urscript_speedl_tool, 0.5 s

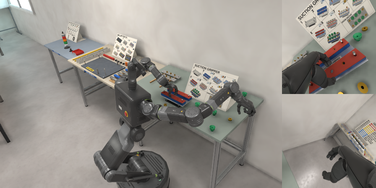R 580 994 1156, 0 100 0, 93 0 -37, 46, tips 15 16 124, 23 77 125, 6 78 126, -10 40 66, -22 39 60. L 162 1127 1628, 0 100 -1, -76 -1 -64, 44, tips 15 -16 125, 24 -76 126, 7 -75 126, -10 -41 60, -22 -40 55. Base. Camera 2066, -6 55 83, 99 11 0

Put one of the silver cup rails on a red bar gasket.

speedl(in_tool([0.000, 0.001, 0.000, 0.00, 0.00, 0.00]), a=5) # right
rq_move(132) # right
set_thumb([0.000, 0.000, 0.000]) # right
set_index([0.000, 0.000, 0.000]) # right
set_middle([0.000, 0.000, 0.000]) # right
set_ring([0.000, 0.000, 0.000]) # right
set_little([0.000, 0.000, 0.000]) # right
speedl(in_tool([-0.062, -0.061, -0.116, 0.00, 0.00, 0.00]), a=5) # left
rq_move(111) # left
set_thumb([0.000, 0.005, 0.000]) # left
set_index([0.000, -0.009, 0.000]) # left
set_middle([0.000, -0.012, 0.000]) # left
set_ring([-0.001, -0.001, 0.003]) # left
set_little([0.001, 0.004, 0.007]) # left
set_base([0.000, 0.000, 0.000])
